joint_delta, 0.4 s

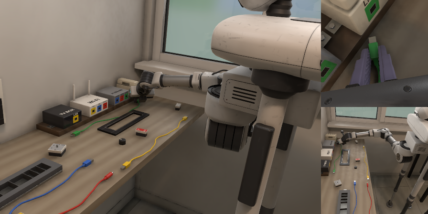R joints 75 95 -100 86 -129 55 69, 847 -419 16, 56 -49 -67, -65 -76 1, 14. Torso joints 512. Base. Camera 6 733 519, 49 -80 -35, -83 -55 8

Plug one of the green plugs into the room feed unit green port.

R525531527526547515467486 B500500500
